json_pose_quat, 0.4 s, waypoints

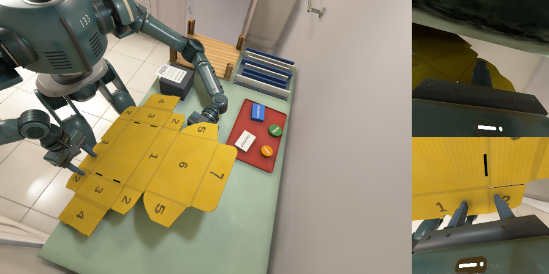R 376 -194 863, 27 14 -95, 45 -89 0, 60. L 576 80 912, 16 -97 -17, 99 17 -1, 0. Base. Camera 804 -179 1554, -28 44 -85, 72 68 12
{"right": {"position": [0.376, -0.194, 0.863], "rotation": [0.036, -0.962, -0.227, -0.150], "gripper": 0.060}, "left": {"position": [0.576, 0.080, 0.912], "rotation": [0.489, 0.492, 0.587, -0.417], "gripper": 0.000}, "base": [0.000, 0.000, 0.000]}

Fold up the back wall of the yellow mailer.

{"right": {"position": [0.417, -0.176, 0.904], "rotation": [0.091, -0.915, -0.275, -0.281]}, "left": {"position": [0.575, 0.080, 0.912], "rotation": [0.490, 0.492, 0.587, -0.416]}}
